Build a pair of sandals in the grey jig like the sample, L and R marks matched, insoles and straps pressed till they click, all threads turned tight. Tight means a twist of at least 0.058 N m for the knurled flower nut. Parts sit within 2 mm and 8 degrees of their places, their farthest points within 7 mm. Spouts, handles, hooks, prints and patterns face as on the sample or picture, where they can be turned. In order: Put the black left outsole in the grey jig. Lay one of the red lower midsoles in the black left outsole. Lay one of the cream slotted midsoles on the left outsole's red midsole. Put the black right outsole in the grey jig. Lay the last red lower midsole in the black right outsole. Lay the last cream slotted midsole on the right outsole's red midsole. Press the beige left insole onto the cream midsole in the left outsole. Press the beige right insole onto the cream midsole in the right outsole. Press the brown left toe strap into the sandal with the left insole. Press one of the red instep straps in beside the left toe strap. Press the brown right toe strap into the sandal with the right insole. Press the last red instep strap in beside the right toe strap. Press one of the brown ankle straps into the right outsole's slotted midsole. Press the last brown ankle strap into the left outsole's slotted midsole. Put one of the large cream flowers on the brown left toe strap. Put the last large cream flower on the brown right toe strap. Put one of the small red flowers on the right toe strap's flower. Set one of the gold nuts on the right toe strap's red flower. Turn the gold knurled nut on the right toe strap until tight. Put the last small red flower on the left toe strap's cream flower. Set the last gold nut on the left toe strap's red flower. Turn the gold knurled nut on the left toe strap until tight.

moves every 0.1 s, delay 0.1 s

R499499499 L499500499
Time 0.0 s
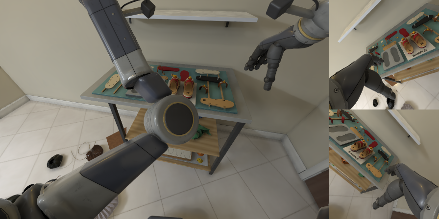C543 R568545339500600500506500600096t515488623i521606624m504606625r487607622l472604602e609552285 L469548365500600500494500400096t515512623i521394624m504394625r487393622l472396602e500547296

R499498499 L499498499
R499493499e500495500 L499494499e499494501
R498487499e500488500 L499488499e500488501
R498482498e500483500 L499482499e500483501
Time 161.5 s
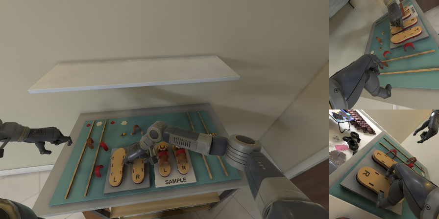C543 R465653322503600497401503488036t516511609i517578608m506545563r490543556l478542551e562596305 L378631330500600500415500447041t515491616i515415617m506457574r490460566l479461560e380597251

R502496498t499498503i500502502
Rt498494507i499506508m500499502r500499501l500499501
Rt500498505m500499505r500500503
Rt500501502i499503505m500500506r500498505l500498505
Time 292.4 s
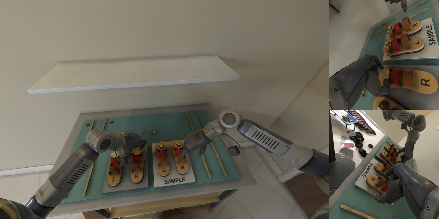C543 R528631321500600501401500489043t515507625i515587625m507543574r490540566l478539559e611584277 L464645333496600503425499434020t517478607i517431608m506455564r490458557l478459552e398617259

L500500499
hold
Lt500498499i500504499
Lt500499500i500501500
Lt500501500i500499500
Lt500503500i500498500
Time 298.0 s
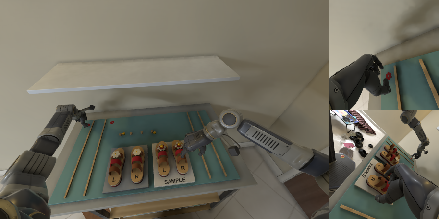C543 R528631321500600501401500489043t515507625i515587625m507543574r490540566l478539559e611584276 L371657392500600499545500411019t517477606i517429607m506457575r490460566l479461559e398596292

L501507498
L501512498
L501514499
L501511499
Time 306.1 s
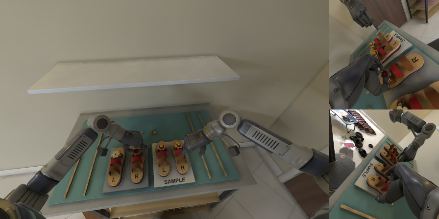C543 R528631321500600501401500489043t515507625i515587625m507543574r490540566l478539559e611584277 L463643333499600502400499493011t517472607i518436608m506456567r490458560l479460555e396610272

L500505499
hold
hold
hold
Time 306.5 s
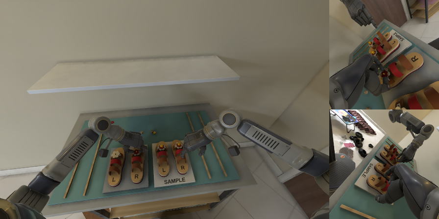C543 R528631321500600501401500489043t515507625i515587625m507543574r490540566l478539559e611584277 L463645333499600502400499493011t517472607i518436608m506456567r490458560l479460555e396611271

hold
Lt499499499m500500501r500501500
Li500501500r500501500
Lt500501500i500499500m500500499r500499500
Lt500502500i500498500m500500499r500499500
Lt500504500i499497500
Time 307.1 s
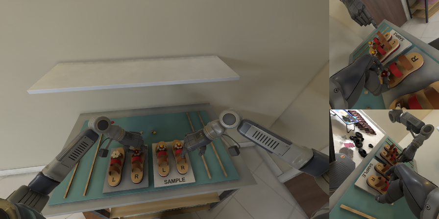C543 R528631321500600501401500489043t515507625i515587625m507543574r490540566l478539559e611584277 L463645333499600502400499493011t517472606i518435608m506456567r490458560l479460555e396611271

Li499496500m500500503r500500502l500500502
Lm500500505r500502503l500501503
Li500498500m500500506r500502503l500501504
Lr500501503
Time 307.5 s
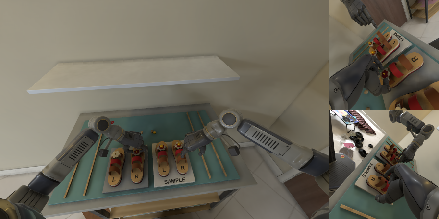C543 R528631321500600501401500489043t515507625i515587625m507543574r490540566l478539559e611584277 L463645333499600502400499493017t517476606i517431608m506456571r490459563l479461557e396611271

hold
Lm500500501r500500502
Lm500500501
hold
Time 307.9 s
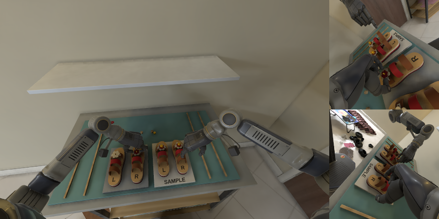C543 R528631321500600501401500489043t515507625i515587625m507543574r490540566l478539559e611584277 L463645333499600502400499493017t517476606i517430608m506456574r490460565l478461559e396611271

hold
hold
hold
hold
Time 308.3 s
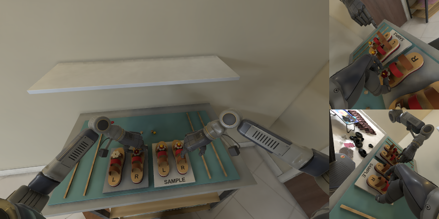C543 R528631321500600501401500489043t515507625i515587625m507543574r490540566l478539559e611584277 L463645333499600502400499493017t517476606i517430608m506456574r490460566l478461559e396611271

hold
L500499499500501500500
L500498499500502500500
L500497499499503499500
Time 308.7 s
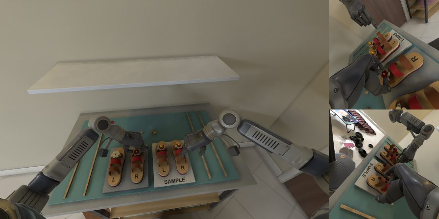C543 R528631321500600501401500489043t515507625i515587625m507543574r490540566l478539559e611584277 L463645333499600502400499494017t517476606i517430608m506456574r490460566l478461559e396611271

L500498499499504499500
L500500500499504500500
L501502500499503500500
L500502499
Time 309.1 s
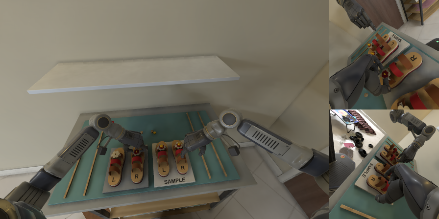C543 R528631321500600501401500489043t515507625i515587625m507543574r490540566l478539559e611584277 L464645333500600501400500500017t517476606i517430608m506456574r490460566l478461559e396610273

L500501499
hold
L500500499t500496500i500504500
Lt501495500i501505500
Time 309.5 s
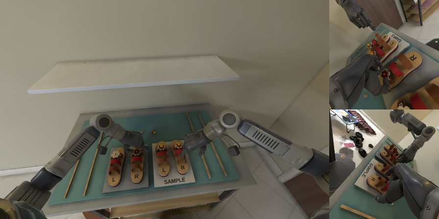C543 R528631321500600501401500489043t515507625i515587625m507543574r490540566l478539559e611584277 L464645333500600500400500500017t517476606i517431608m506456574r490460566l478461559e397610274

Li501505500
Li500505500
Li500505500
Lt499501499i500502499
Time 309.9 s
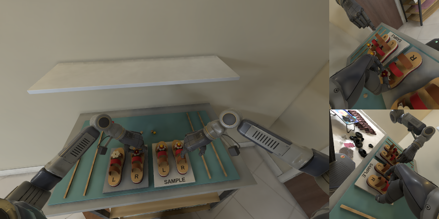C543 R528631321500600501401500489043t515507625i515587625m507543574r490540566l478539559e611584277 L464645333500600500400500500011t518472607i518436608m506456574r490460566l478461559e397610273

Lt500498498i501503498m500500497r500500497l500499498
Ll501500497
Lt500496499i501505499m500500497r500500497l501499497
Lm500500497r500500497l501499498
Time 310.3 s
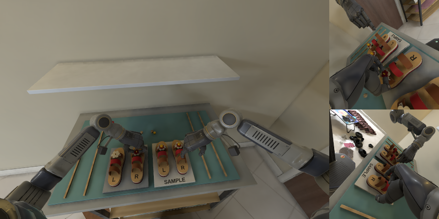C543 R528631321500600500401500489043t515507625i515587625m507543574r490540566l478539559e611584277 L464645333500600500400500500011t518472606i518436608m506456571r490460563l479461557e397610273

Lm500500497r500500497l500500498
Lm500500497r500500497l500500498
hold
Lm500500497r500499498l500499498
L500500499500497500500
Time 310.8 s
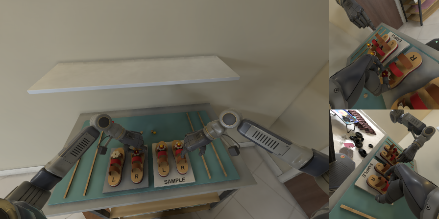C543 R528631321500600501401500489043t515507625i515587625m507543574r490540566l478539559e611584277 L464645333500600500400500500011t518472607i518436608m506456567r490460559l479460554e396610274

L500500499500494500500
L500500499500493500500m500499499r499499499
L500499499500493500500
L500500499500493500500
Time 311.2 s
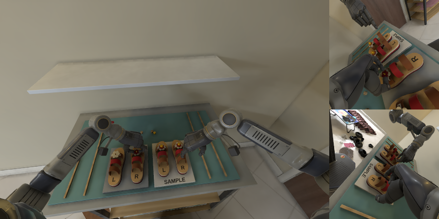C543 R528631321500600501401500489043t515507625i515587625m507543574r490540566l478539559e611584277 L464645333500600500400500493011t518472607i518436609m506456565r490459558l478459553e397611272

L500500499501493500500
L500500499501493500500
L500500499500493500500
L499500499500493500500
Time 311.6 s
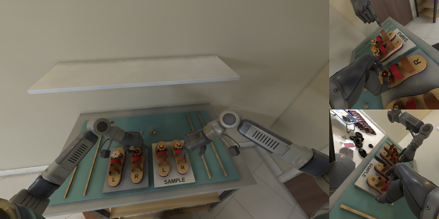C543 R528631321500600501401500489043t515507625i515587625m507543574r490540566l478539559e611584277 L464645333500600501402500482011t518472607i518436609m506455565r490458558l478459552e397613269

L500500499500493500500
hold
Lt500498499i500504498
Lt500499499i500501499
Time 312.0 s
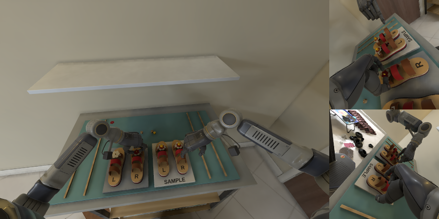C543 R528631321500600501401500489043t515507625i515587625m507543574r490540566l478539559e611584277 L464645333500600500404500474011t518472607i518436609m506455565r490458558l478459552e398614267

Lt500501500i500499500
Lt499502500i500498500
Lt500504500i500496500
Lt500505500i500495500
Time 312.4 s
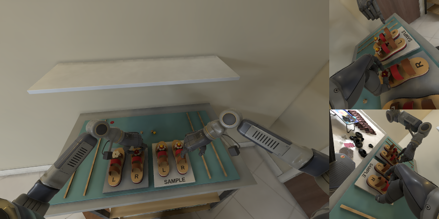C543 R528631321500600500401500489043t515507625i515587625m507543574r490540566l478539559e611584277 L464645333500600500404500474012t518473607i518436608m506455565r490458558l478459552e398614267

Lt500504500i500496500
hold
hold
hold
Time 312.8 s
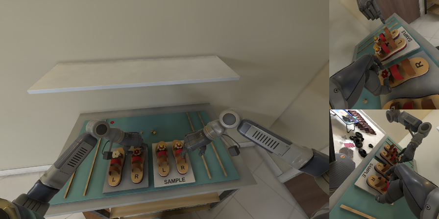C543 R528631321500600501401500489043t515507625i515587625m507543574r490540566l478539559e611584277 L463645333500600500404500474020t518478607i518431608m506455565r490458558l478459552e398614267

Lt500499500
hold
L500500499500504500500i500499500m500500502r500500501l500500501
L500500499500507500500t500495500i500505500m500501510r500501508l501502507e496494508
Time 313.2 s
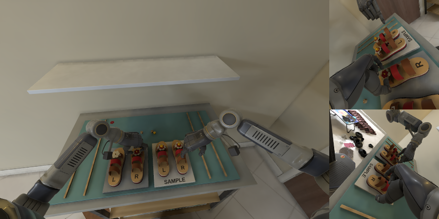C543 R528631321500600501401500489043t515507625i515587625m507543574r490540566l478539559e611584277 L463645333500600500404500474019t518477607i518430608m506455565r490458558l478459552e398614266

hold
Lt500495499i499501499
hold
Lt499501499i500503498
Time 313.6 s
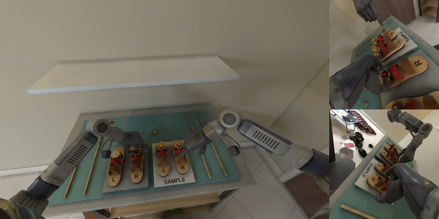C543 R528631321500600500401500489043t515507625i515587625m507543574r490540566l478539559e611584277 L464645333500600500402500480014t518473607i517432609m506457574r490460565l479461559e396612268

Lt500500499i501507498m500500497r500500498l500500498
Lt500499499r500500497
L500500499500501500500m500500497l501500497
Lt500497499m500500497r500500497
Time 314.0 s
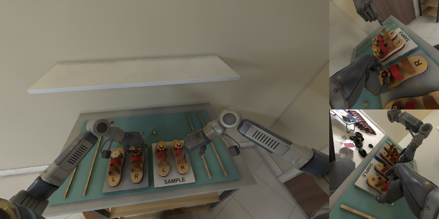C543 R528631321500600501401500489043t515507625i515587625m507543574r490540566l478539559e611584277 L464645333500600500402500480014t517474606i517433608m506456572r490459564l479461558e396613268

Lm500500497r500500497l501499497
Lm500500497
Lm500500497r500499497l500500498
Lm500500497l500499498
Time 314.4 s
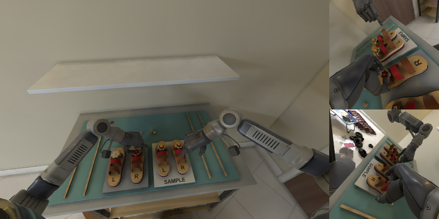C543 R528631321500600501401500489043t515507625i515587625m507543574r490540566l478539559e611584277 L464645333500600500402500481014t517474606i517433608m506456568r490460560l479460555e397612269

Lr500499498
Lm500499498
hold
L499500498500503500500
L499499498500507500500
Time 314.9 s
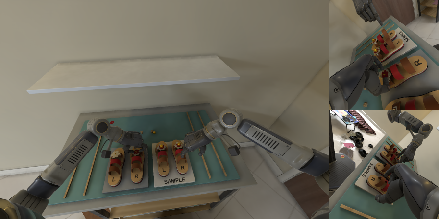C543 R528631321500600501401500489043t515507625i515587625m507543574r490540566l478539559e611584277 L464645333500600500402500481014t517474606i517433608m506455565r490458558l479459553e396612269

L500500499500508500500
L500500499500509499500r500499499
L500500498500510500500
L499499498500509500500
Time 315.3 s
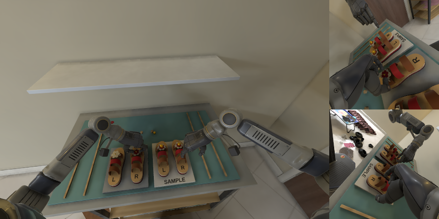C543 R528631321500600500401500489043t515507625i515587625m507543574r490540566l478539559e611584276 L464645333500600500400500492014t517473606i517433608m506455564r490458558l479459553e396611271

L500499498500505500500
L500499499
L499498499i501504499
hold
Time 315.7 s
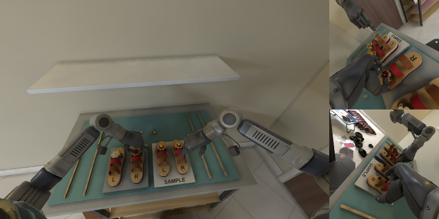C543 R528631321500600500401500489043t515507625i515587625m507543574r490540566l478539559e611584276 L464645333500600500400500500014t517473606i517433608m506455564r490458557l479459553e396610273

hold
hold
hold
hold
hold
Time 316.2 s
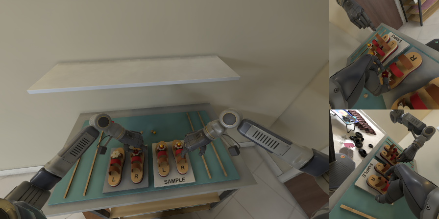C543 R528631321500600501401500489043t515507625i515587625m507543574r490540566l478539559e611584276 L463645333500600500400500500014t517473607i518433608m506455564r490458557l479459553e396610273

Lt501498498
hold
Lt501498499
Li500505498
hold
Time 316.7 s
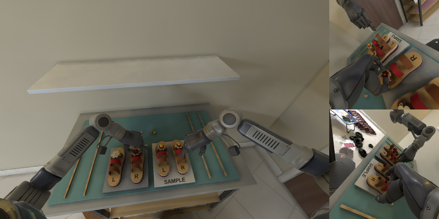C543 R528631321500600500401500489043t515507625i515587625m507543574r490540566l478539559e611584276 L464645333500600500400500500014t518473606i518433608m506455564r490458557l479459553e396610273

hold
hold
hold
hold
hold
hold
hold
hold
hold
Lt500498499
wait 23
Li501505498
hold
hold
hold
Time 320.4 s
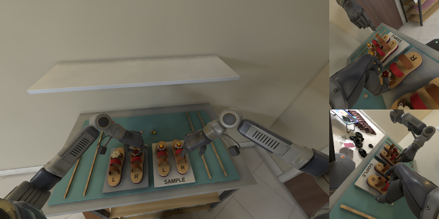C543 R528631321500600501401500489043t515507625i515587625m507543574r490540566l478539559e611584276 L464645333500600500400500500014t518473607i517434608m506455564r490458557l479459553e396610273

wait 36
Lt499498499
hold
hold
Lt500498499
hold
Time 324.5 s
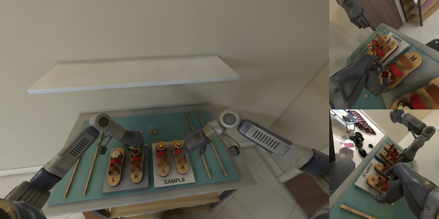C543 R528631321500600501401500489043t515507625i515587625m507543574r490540566l478539559e611584277 L464645333500600500400500500014t517473607i517434608m506455564r490458557l479459553e396610273

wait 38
Li500504498
Lt500499499i500502499
Lt500501500i500499500
Lt500502500i500498500
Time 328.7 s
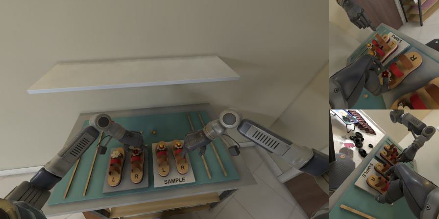C543 R528631321500600501401500489043t515507625i515587625m507543574r490540566l478539559e611584277 L464645333500600500400500500014t517473607i517433608m506455564r490458557l479459553e396610273

Lt500503500i500498500
Lt500501500
hold
L500499499
L500498499
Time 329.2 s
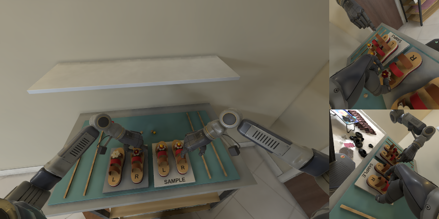C543 R528631321500600501401500489043t515507625i515587625m507543574r490540566l478539559e611584277 L463645333500600500400500500017t517476607i517431608m506455564r490458557l479459553e396610273

hold
hold
Li500499500m500501503r500500502l500500502
Lm500501506r500500504l500501504
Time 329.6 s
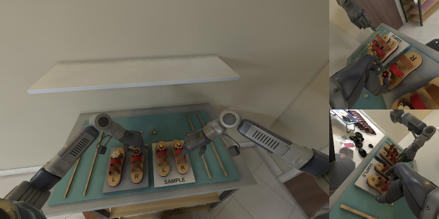C543 R528631321500600501401500489043t515507625i515587625m507543574r490540566l478539559e611584277 L463644333500600500400500500017t517475607i517431608m506455564r490458557l479459553e396610274

Lm500500506r500501504
Li500500499m500500506r500500503l500500503
Li500501499r500500502l500500502
Lr500500502
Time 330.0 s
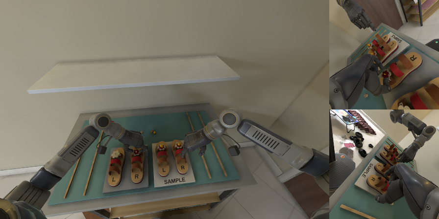C543 R528631321500600501401500489043t515507625i515587625m507543574r490540566l478539559e611584277 L463644333500600500400500500017t517475607i517430608m506456571r490458562l478460557e396610274

Lm500500501r500500502l500500501
Ll500500501
Lt500498500i500502500r500502502l501501502
L500499499500503500500t500498499l501501501
L500499499500506500500t500499500
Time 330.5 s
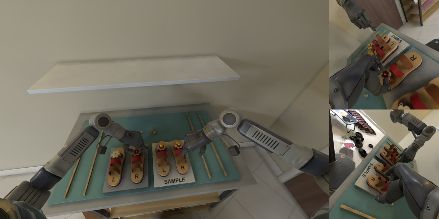C543 R528631321500600501401500489043t515507625i515587625m507543574r490540566l478539559e611584277 L463644333500600500400500500015t517474607i517432607m506456574r490459565l479461559e396610274

L500500499500508500500t500498499i500502499
L500500499500508500500t500500501i500500501
L499500499500505500500i500500501
L499501499t500501500i500499500
